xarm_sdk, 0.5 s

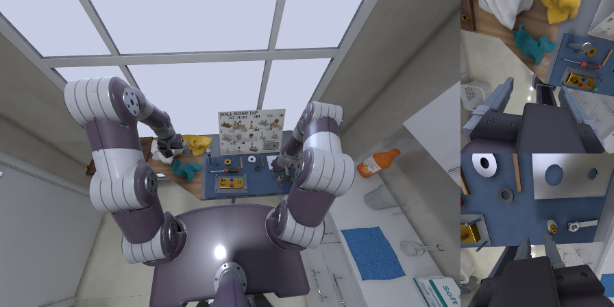R 363 -303 124, 1 1 -100, 12 -99 0, 30. L 430 215 289, 0 0 -100, 0 -100 0, 94. Base. Camera 12 -6 919, 53 -5 -84, -9 -100 0
right.set_servo_cartesian([363.3, -303.2, 123.8, -179.8, -0.7, 7.0])
right.set_gripper_position(270)
left.set_servo_cartesian([430.1, 215.2, 289.2, 179.8, 0.3, 0.0])
left.set_gripper_position(850)
base.move(0.0, 0.0, 0.0)

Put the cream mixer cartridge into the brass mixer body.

right.set_servo_cartesian([365.1, -352.4, 120.2, -180.1, -0.5, 8.9])
left.set_servo_cartesian([430.0, 214.7, 289.0, 179.8, 0.3, 0.0])
base.move(-0.1, 0.0, 0.0)
